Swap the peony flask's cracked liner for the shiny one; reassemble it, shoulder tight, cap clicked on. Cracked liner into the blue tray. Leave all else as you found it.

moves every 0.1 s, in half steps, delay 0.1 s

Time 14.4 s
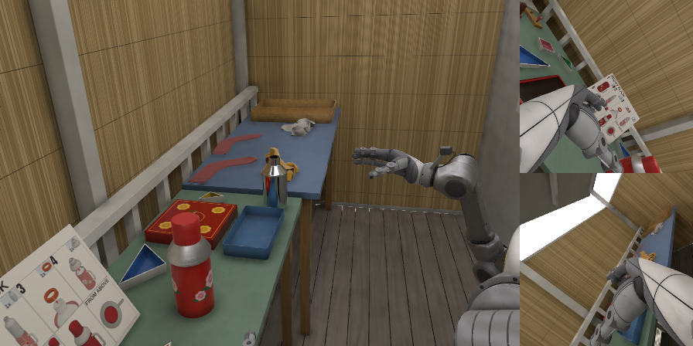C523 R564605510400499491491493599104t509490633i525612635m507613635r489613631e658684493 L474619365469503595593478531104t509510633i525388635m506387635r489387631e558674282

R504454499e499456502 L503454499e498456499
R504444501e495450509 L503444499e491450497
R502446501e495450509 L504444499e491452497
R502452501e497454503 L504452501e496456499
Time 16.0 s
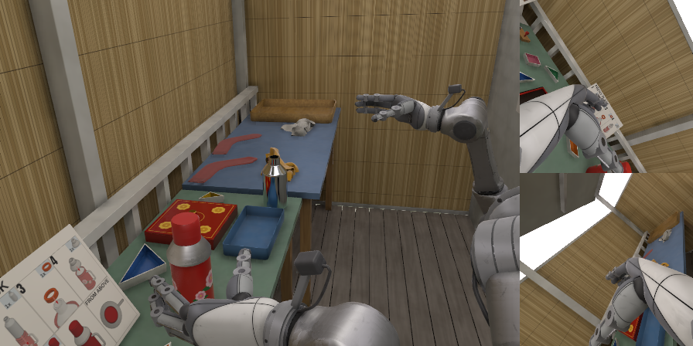C523 R564567510400499491491493599104t509490633i525612635m507613635r489613631e657647495 L474582365469503595593478531104t509510633i525388635m506387635r489387631e557637281

R503464499e507464492 L503464499e508462503
R504476499e508474488 L504476499e511474504
R504488499 L504488499
hold
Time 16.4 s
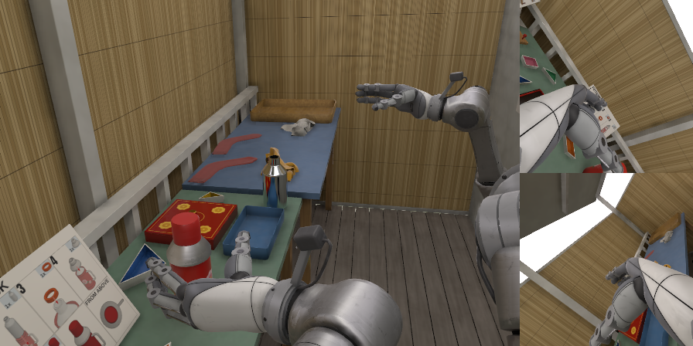C523 R564561510400499491491493599104t509490633i525612635m507613635r489613631e659640493 L474576365469503595593478531104t509510633i525388635m506387635r489387631e559629282

hold
hold
hold
hold
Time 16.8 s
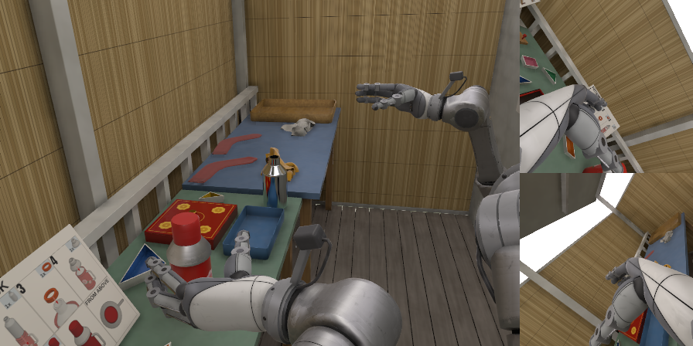C523 R564561510400499491491494599104t509490633i525612635m507613635r489613631e658640493 L474576365469503595593478531104t509510633i525388635m506387635r489387631e558629282

B503497505
B509492513
B516485524
B523478534
B529472544
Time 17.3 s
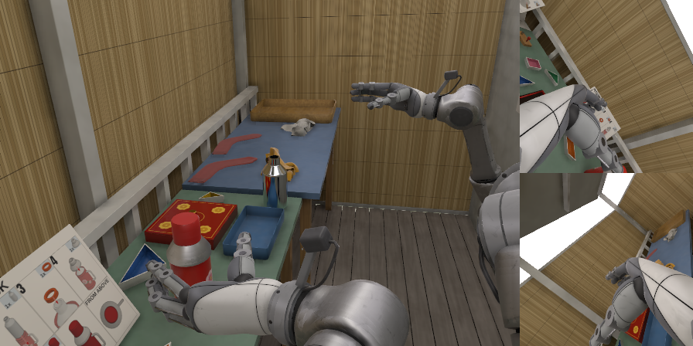C523 R557560512401499486486493599104t509490633i525612635m507613635r489613631e651640503 L475576363465502593591478535104t509510633i525388635m506387635r489387631e565629286

B535468552
B541464560
B546460567
B549456572
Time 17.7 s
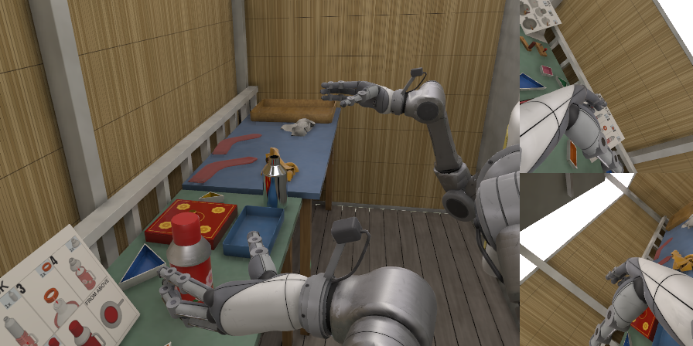C523 R540560520404499473473493596104t509490633i525612635m507613635r489613631e636640521 L479575361452503588585478547104t509510633i525388635m506387635r489387631e577629295

B552454576
B553454578
B554453579
B554453578
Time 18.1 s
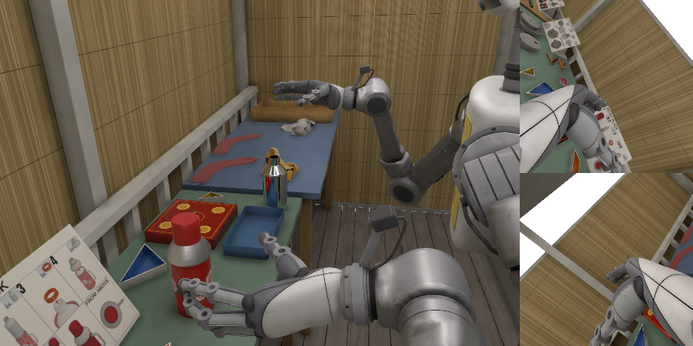C523 R506561527414499450450494586104t509490633i525612635m507613635r489613631e595640554 L486575358432503573571478567104t509510633i525388635m506387635r489387631e599629320

B553454576
B549457571
B545460566
B541464561
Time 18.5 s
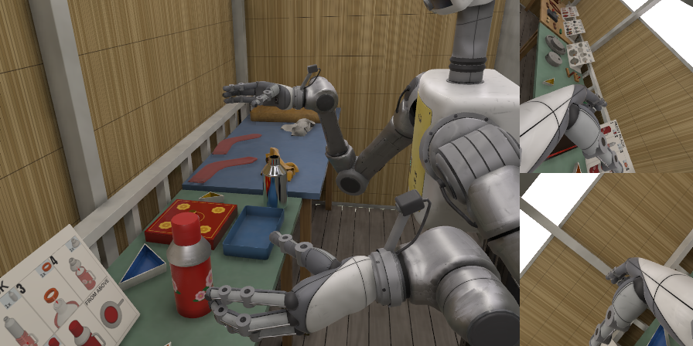C523 R475561526426499432432494573104t509490633i525612635m507613635r489613631e557640571 L492575357418503557555478581104t509510633i525388635m506387635r489387631e611629343

B536468553
B529473544
B523478534
B516484525
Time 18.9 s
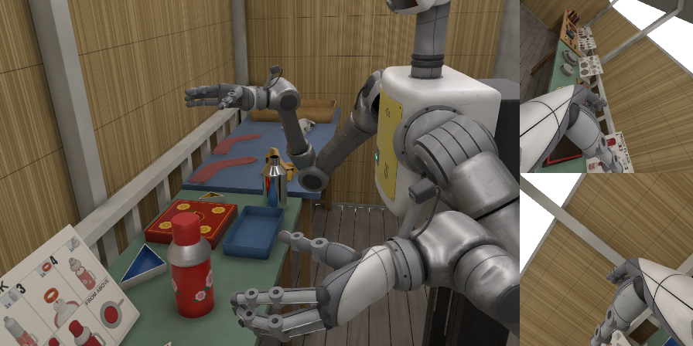C523 R455561521437499422422494563104t509490633i525612635m507613635r489613631e532640577 L497575356410503544543478588104t509510633i525388635m506387635r489387631e616629359

B509491514
hold
hold
hold
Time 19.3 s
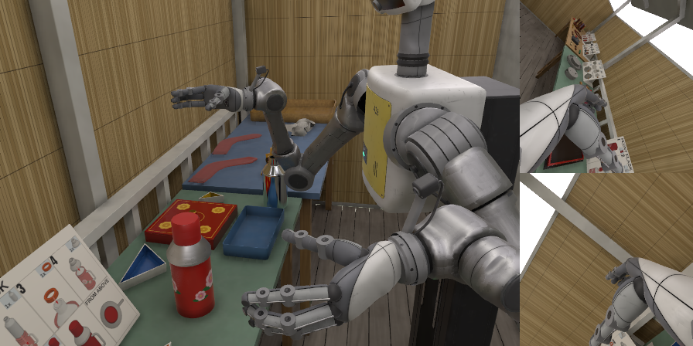C523 R451561519440499420420494560104t509490633i525612635m507613635r489613631e527640578 L498575356409503541539478589104t509510633i525388635m506387635r489387631e617629362

hold
hold
hold
hold
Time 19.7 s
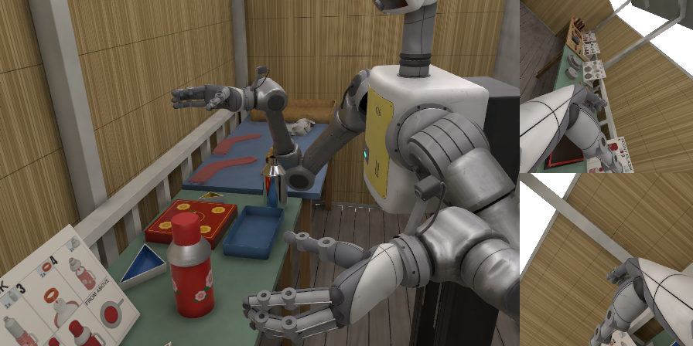C523 R451561519440499420420494560104t509490633i525612635m507613635r489613631e527640578 L498576355409503541540478589104t509510633i525388635m506387635r489387631e617629362

R504498501
hold
hold
hold
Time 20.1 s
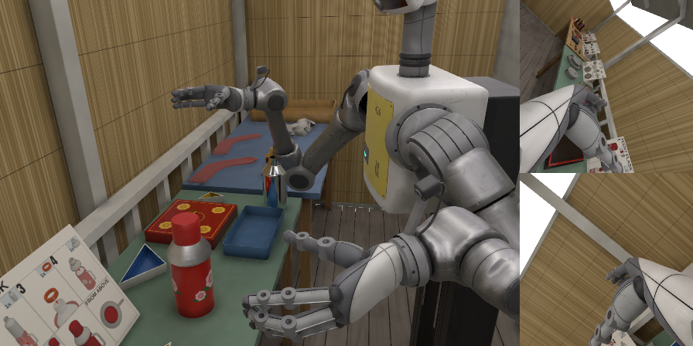C523 R451561519440499420420493560104t509490633i525612635m507613635r489613631e527640578 L498576355409503541540478589104t509510633i525388635m506387635r489387631e617629362

Lt500503499i500495498m500498499
Lt498512495i500488494m500490495r500495497
Lt498520490i500476484m500482489r500489494
Lt498524484i500472479m500476483r500475483
Lt498517487i500484485m500480483r500476481
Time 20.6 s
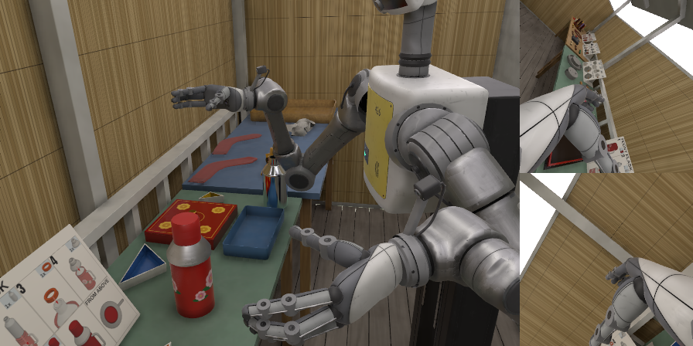C523 R451561519440499420420493560104t509490633i525612635m507613635r489613631e527640578 L498576355409503541540478589104t507527626i525369625m507373627r489378626e617629362

Li500493491r500485486
Lt500503497r500494493
hold
Lm500500499
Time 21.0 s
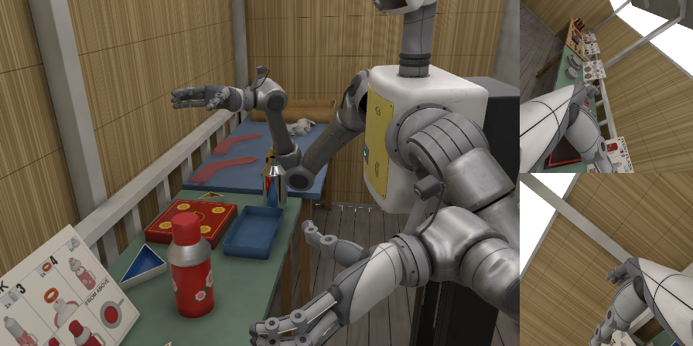C523 R451561519440499420420493560104t509490633i525612635m507613635r489613631e527640578 L498576355409503541540478589104t506539615i525358612m507357613r488357608e617629362

Rr500499500
Rr499481501
Rr499449488
Ri501500500r500436456
Rr501457447
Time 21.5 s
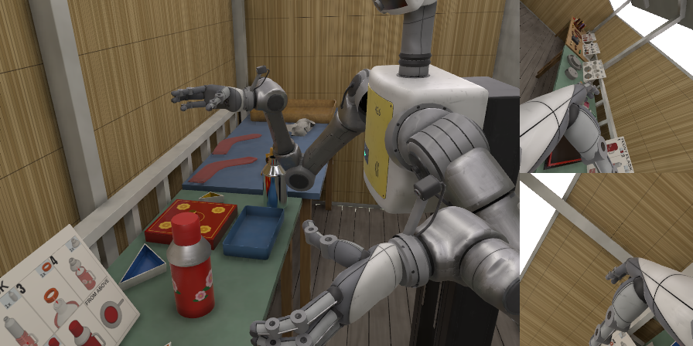C523 R451561519440499420420493560104t509490633i525612635m507613635r488571625e527640578 L498576355409503541540478589104t506539615i525358612m507357612r488357608e617629362

Rr502485462
Rr501498485
Rr501499493
R502500501t500503501i500498501m500499500r500501495 L501500504i500502502m500501502r500501501
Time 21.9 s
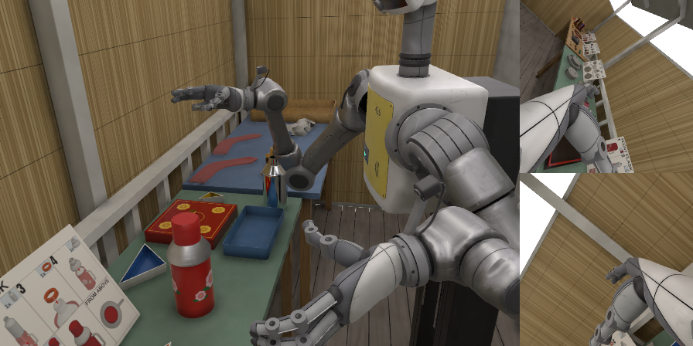C523 R451561519440499420420493560104t509490633i526612635m507613635r489542575e527640578 L498576355409503541540478589104t506539615i525358612m507357612r488357608e617629362

R502508494503500497500t500504501i500499500 L496514520498504499500t500497502i500505505m500505505r500505505
R502518488508502494500t500508502i500497501m500497500r500501498 L487532540496508499500i500505505m500505505
R504526482511502491500t500501500i500501500r500500499 L478548560494512498500t500496503i500506505m500506505r500505505
R503530480512502489500t500502500 L471558575493516496500t500498501i500502501m500501500r500504503
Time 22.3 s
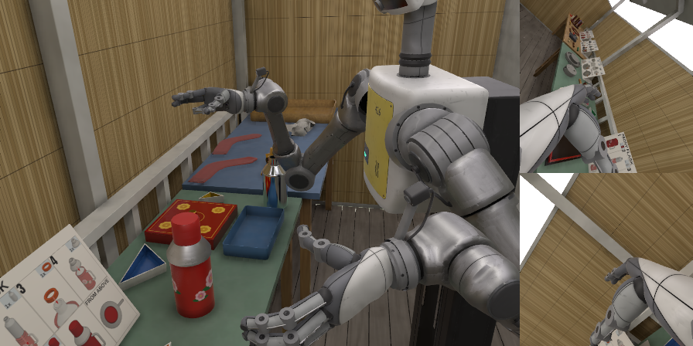C523 R451564517439504421421493560097t510496635i526608636m507610635r489543571e527640577 L496580361410504544543479588104t506537617i525363617m507362617r489362613e617631364

R502534475513502487500t500497499i500503499r500500501 L469562580493516496500t499492505i500505502m500502500
R501538471515504486500i500501499 L469566580493516496500t500498501i500501501m500502502r500501501
R502540469515504486500 L470566578492518497500t499497502i500501501m500501501
R502540469516502484500 L470564578492518497500t500501499i500499500m500501502
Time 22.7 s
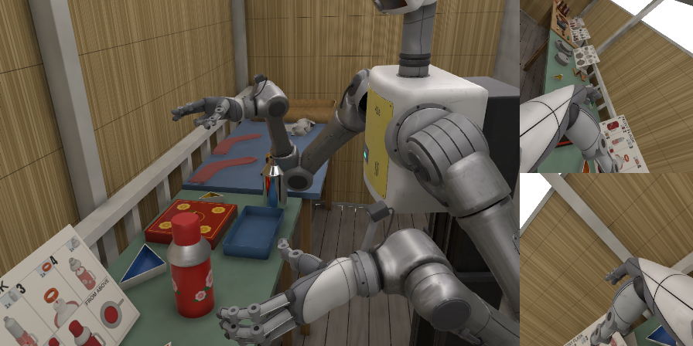C523 R451572511439517423421495562099t509494634i525607636m507610635r489543572e525639576 L489594378416508554552483584104t506532620i525366619m507365619r489365616e614638371

R502540469516502484500t500499500e480496483 L470564578491516497500
R501540471518502485500e482498479 L469566580491516495500
R501540471518502485500e479492487 L469566580493518496500
R503540467516502484500e459450539 L470566578492518497500
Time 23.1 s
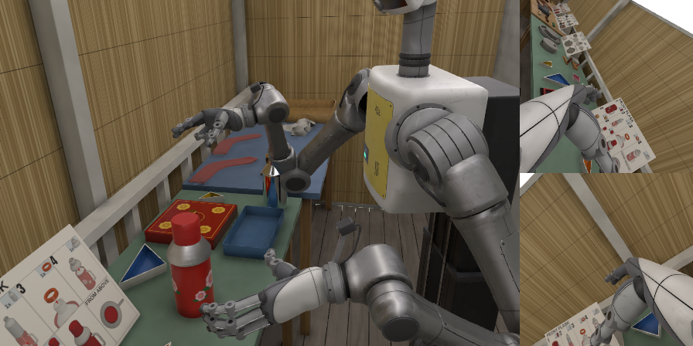C523 R451583504440534428422496562099t509492634i525605637m507610635r489543572e521638572 L481610397424513564563487577104t506533619i525366619m507365620r489365616e610644379

R501540466515504486500e440408579 L468566578491518497500
R501542471516504484500e433396573 L467566580491516497500
R501542473516502484500e440410541 L467566580491516497500
R499540470516502484500e445430513 L470566578492518499500
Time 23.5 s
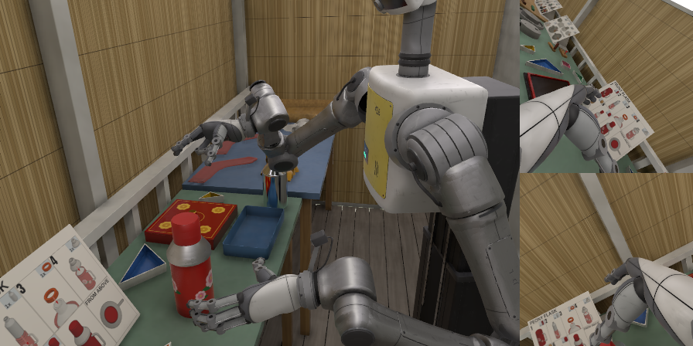C523 R451592498442546433423497564099t509492634i525605637m507610635r489543572e512624583 L475623412431518571570490571104t506533619i525366619m507366620r489365616e607647382

R500538468516502484500e452446492 L470568576492518499500
R500538468516502482500e456460479 L468568576491516497500
R502540469516502482500e461470472 L468566578491516497500
R502542469516502484500e463476465 L467566580492518499500
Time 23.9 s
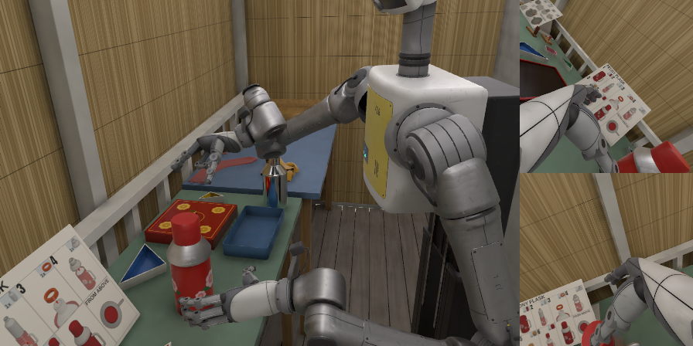C523 R450602491447561441425498566099t509492634i525605637m507610635r489543572e500611581 L467639431442523578579494561104t506533619i525366619m507366620r489365616e597651385

R500540468516502484500e463474465 L467566580492518499500
R501538466514502484500e463468466 L468568578492516499500
R501534471513502485500e465464471 L468566578492516499500
R501530477513502487500e468464475 L468564576492516499500
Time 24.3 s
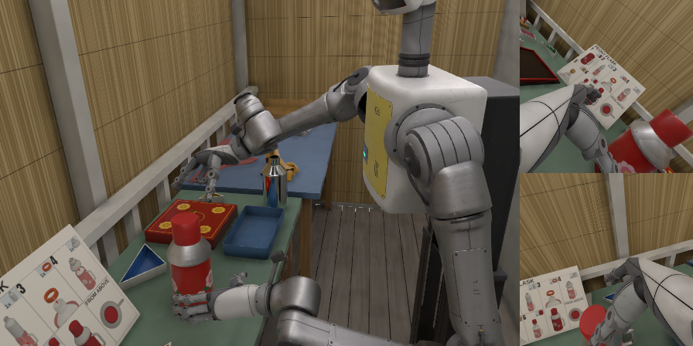C523 R450611484453572449426499567099t509492634i525605637m507610635r489543572e492605574 L460653448451527583586498551104t506533619i525366619m507366620r489365616e585654385

R500524481510502491500e475472479 L473554563492514499500
R501520484507502492500e481478481 L480540546494510500500
R503512491504500493500e487480489 L491524527496506501500
R503504497e491482501 L498510512
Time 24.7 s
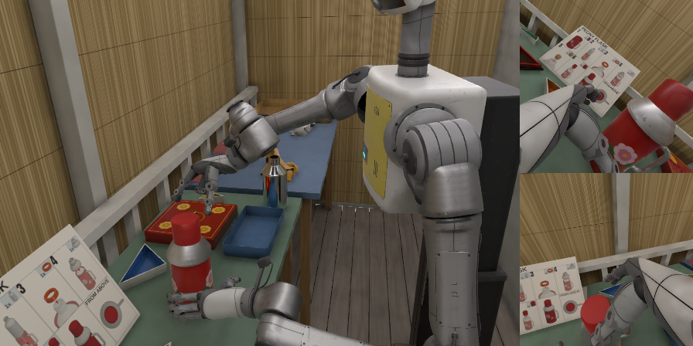C523 R450616481457577454427500568099t509492634i525605637m507610635r489543572e488601570 L456662458458530585590500544104t506533619i525366619m507366620r489365616e577655385

Re495488503 L501502504
hold
R502498501
hold
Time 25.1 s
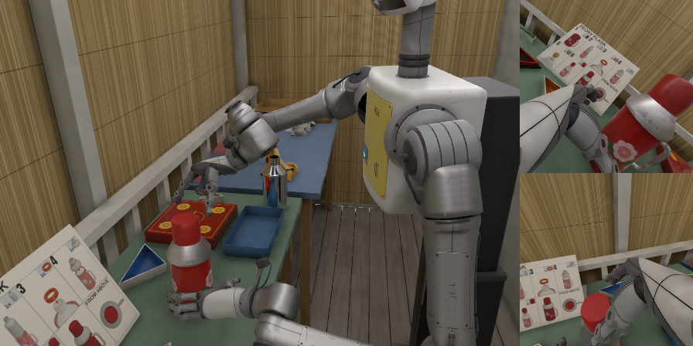C523 R450617481458578454427500568099t509492634i525605637m507610635r489543572e487598570 L456663459458531585590500544104t506533619i525366619m507366620r489365616e576655386

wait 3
R504496501
hold
hold
L504496501
hold
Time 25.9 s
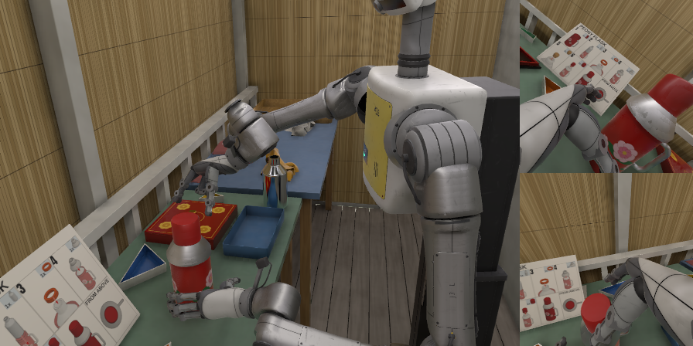C523 R450616481458578454427500568099t509492634i525605637m507610635r489543572e487598570 L456663459458531585590500544104t506533619i525366619m507366620r489365616e576655386

R499506497t500503500m500497500 L497500508t500498504i500502502m500503503r500503503
R491520489t501505500i500502498m500495500e495488496 L489508526t500495506i500504504m500505504r500505504
R486534485m500495500e489478494 L480514546t500494505i500504504m500505504r500505504e477514549
R485540487t501504500i500503498m500495500e489478494 L474516559i500505504m500505504r500505504e478520573
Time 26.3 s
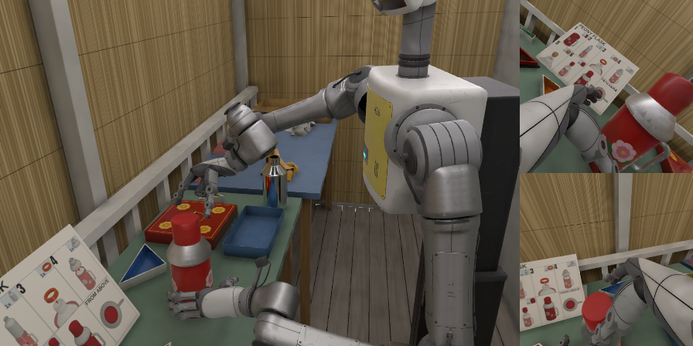C523 R449619479458578454427500568092t510497634i525604637m506606635r489543572e486596569 L454663462458530586590500544104t507529624i525368622m507369623r489368619e573656391

R491540490t501504500m500495500e491482497 L475518561t500497501i500506504m500505504r500505504e478520573
R497536495t501504500m500495500e492480497 L478514552i500505504m500505504r500505504e477512558
R503526499t501504500i501509498m500495500e494482500 L484512541i500505504m500505504r500505504
Rt501504500m500495500 L487510534t500499500i500505504m500506504r500505504
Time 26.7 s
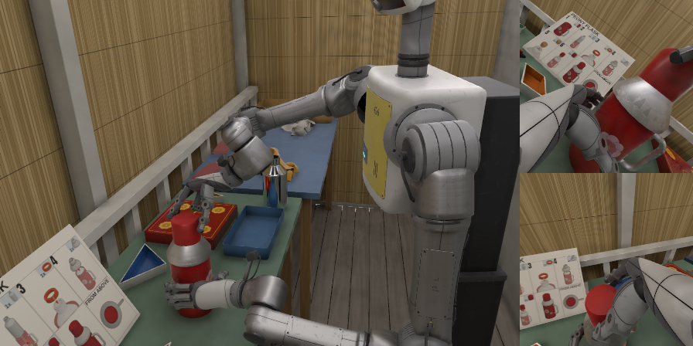C523 R447628477458578454427500568083t511502634i525603637m506599635r489543572e484592568 L449667474458530586590500544104t507524627i525375627m506376629r489375624e569659403

R502500501t501504500m500495500 L489506526t500497500i500506503m500506503r500506504
Rt501504500m500495500 L496502513t501495501i500507504m500506503r500507503
Rt501505500m500495500 Lt501495502i500506504m500505503r500507503
Rt501504500m500495500 Lt501495503i500499500m500505503r500506503
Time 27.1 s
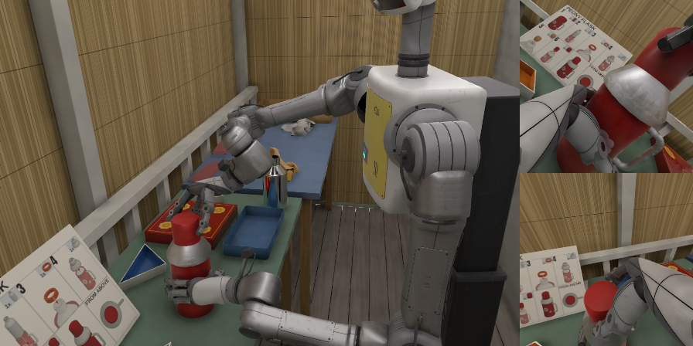C523 R447629477458578454427500568079t511506634i526610636m506594635r489543572e484592568 L446669478458531586590500544104t508521627i525381631m506382633r489381629e567660406

Rt501504500m501500500 Lt500495503m500505502
Rt500505500i500499500m500497500r500500499 Lt501495503i500499498m500506501r500504501
Rt501519499i499492502m500490498r500500497 Lt501495503m500505500r500505500
Rt502532496i499487503m500483497 Lt501495503m500504500
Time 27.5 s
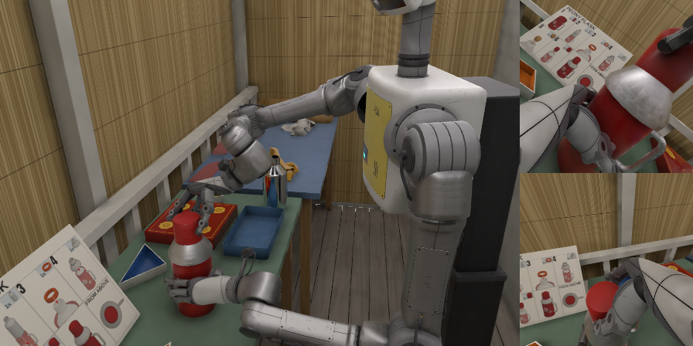C523 R447629477458578454427500568074t512510634i525607637m507592635r489543571e484592568 L447669478458531585590500544104t508514631i525381631m506390636r489389631e568660407

Rt502535494i499488502m500481496r500500497 Lt501495502i500499500m500499500r500501500
Rt502535493i500491501m499478495r500500497 Lt500498501i500499500m500501500
Rt502534493r500500497 Lt500485504i500506502m500505501
Rt502534493m499477495r500500497 Lt500472505i500514504m500510501r500505501
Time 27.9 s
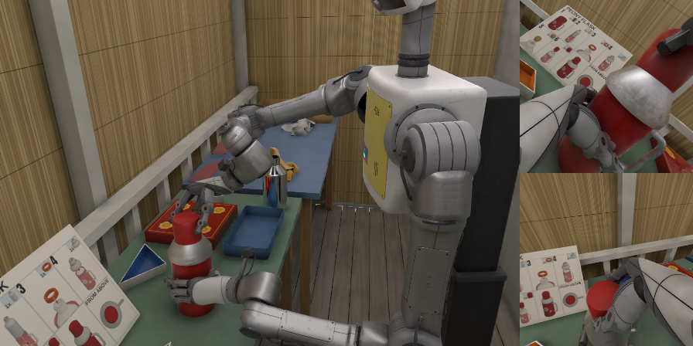C523 R447629477458578454426501568065t512513634i525597639m507592635r489543567e484592569 L447669478458531586590500544104t508513632i525380631m506389635r489389631e568660406

Rt502534492i500496500r500501497 Lt501461503i499519504m500514500r500507501
Rt502534492r500501497 Lt500464502i499514503m500516500r500509502
Rt502534492r500501497 Lt499469501m500517500r500510502
Rt501533493 Lt499469501
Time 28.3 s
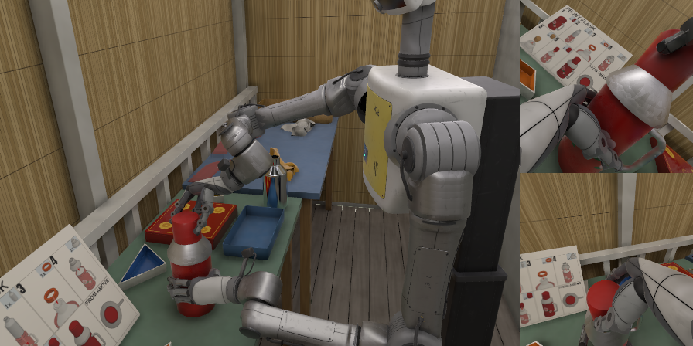C523 R447629477458578454427500568064t513514634i525595638m506593635r489544563e484592569 L447669478458531586590500544099t510504634i524388633m507389635r489389631e568660406

Rt501533493m500475495r500501498 Lt499469501
Rt501533493 Lt498469501
Rt501533493r500502499 Lt498469501
R502488501t501533493e496486499 Lt498469501
R502466501t501533493e486458497 Lt498469501i500511502
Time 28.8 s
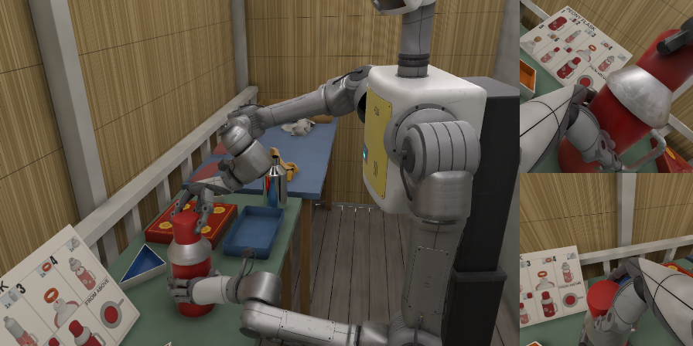C523 R447629477458578454427501568064t513514634i525595638m507593636r489546560e484592568 L447669478458531585590501544099t510504634i524389633m507390636r489390632e568660407

R502444501t501533493m500475494e479426495 Lt498469501
R502436501t501533493e477410499 Lt497469501
R508434503t501533492e482406496 Lt497469501
R519440506t501533492e488412498 Lt497469501
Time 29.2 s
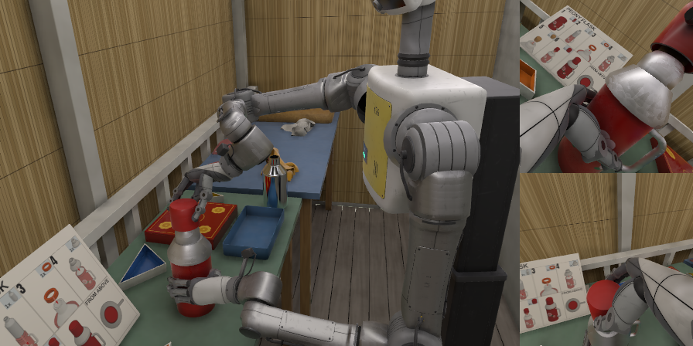C523 R447616478457578454427500568064t513514634i525595638m507593636r489547560e479574568 L447669478458530585590500544098t510504634i525389633m507390636r489390632e568660406

R534450513t500533493e495424503 Lt497469501
R556470523t500532493e498426506 Lt497469501
R573494529t500532493e499432502 Lt496469501
R580524531t500532493e498444493 Lt496469501
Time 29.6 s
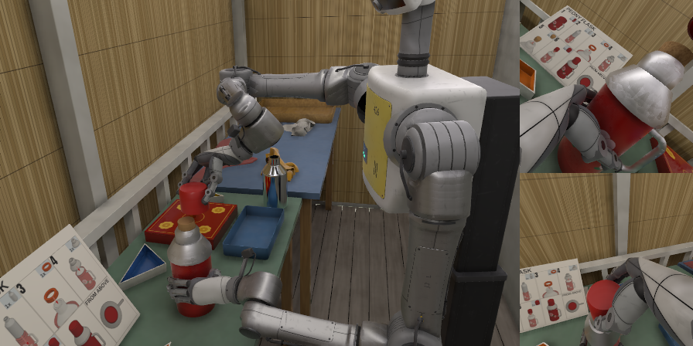C523 R455610481457578454427500568064t513514634i525596638m507593636r489547560e479562568 L447669478458530585590500544098t510504634i525389633m507390636r489390632e568660406

R575550529t500532493e494458479 Lt496469501
R566578524t500532493e489474458 Lt496470501
R554592520t500532493e486490442 Lt496470501
R543600517t500532493e484506435 Lt495470501
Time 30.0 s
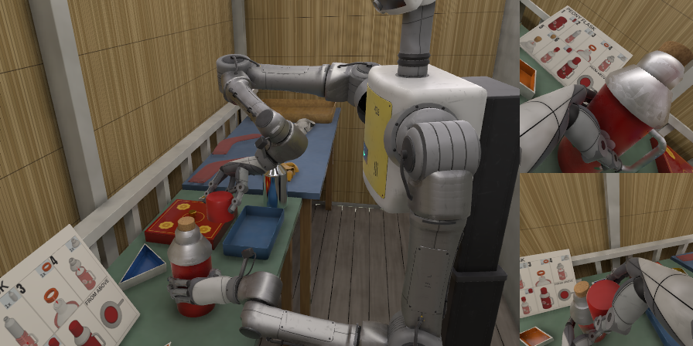C523 R469622487457577453426500568064t513514634i525596638m507593636r489547560e477553564 L447669478458530585590501544098t510504634i525389633m507390636r489390632e568660406

R535602514t500532493e484514429 Lt495470501
R528604511t500532493e486520417 Lt495469501
R520604509t500532493i501497501e489538427 Lt495470501
R515606505t500532493e495566452 Lt495470501
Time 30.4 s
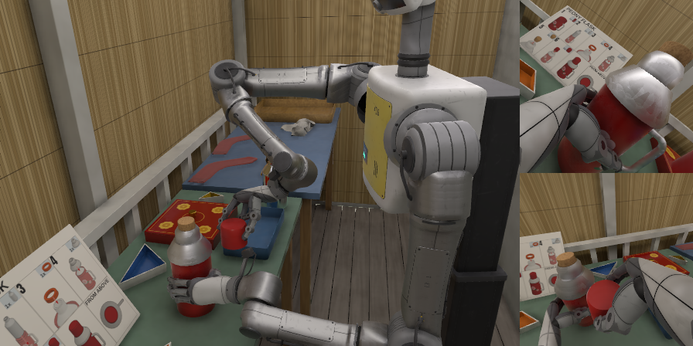C523 R476647489457577453426500568065t513514634i525597638m507593636r489547560e474559545 L447669478458530585590500544098t510504634i525389633m507390636r489390632e568660406

R513606504t500532493 Lt494470501
R511606506t500532493i499493500 Lt494470501
R507598504t500532493 Lt494470501i500510502
R506588502t500532493 Lt494470501
